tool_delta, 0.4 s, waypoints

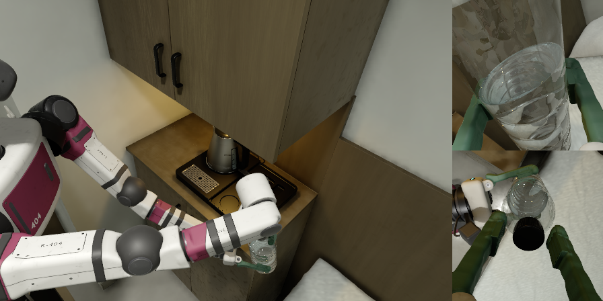R 118 691 453, 18 97 19, 87 -7 -48, 47. L 154 835 481, 99 3 -10, -10 22 -97, 75. Camera 961, 3 67 74, 100 -5 0

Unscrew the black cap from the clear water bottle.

R500499498500500531500 L502500499500500500496
